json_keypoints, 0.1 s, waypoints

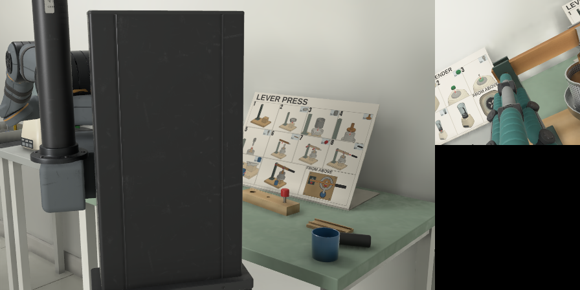R 734 55 258, 56 -83 0, -80 -54 26, 20. Base. Camera -956 133 484, 95 -24 -22, -24 -97 0
{"arm": {"points": [666.4, 154.1, 258.6, 749.8, 65.7, 253.1, 717.7, 43.9, 263.5]}, "base": [0.0, 0.0, 0.000]}

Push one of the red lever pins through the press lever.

{"arm": {"points": [666.8, 152.9, 260.1, 746.7, 62.2, 254.2, 721.5, 45.0, 262.4]}, "base": [0.6, -0.6, -0.001]}
